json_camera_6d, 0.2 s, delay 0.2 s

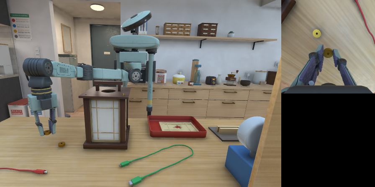R -376 145 573, -3 97 23, -68 15 -72, 24. Base. Camera 1159, 3 -97 -24
{"arm": {"position": [-0.376, 0.145, 0.573], "rotation": [0.730, 0.184, -0.659, -0.683, 0.147, -0.716], "gripper": 0.024}, "base": [0.000, 0.000, 0.000]}

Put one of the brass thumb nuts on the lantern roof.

{"arm": {"position": [-0.315, 0.043, 0.546], "rotation": [1.000, 0.027, 0.008, 0.001, 0.239, -0.971], "gripper": 0.000}, "base": [0.000, 0.000, 0.000]}
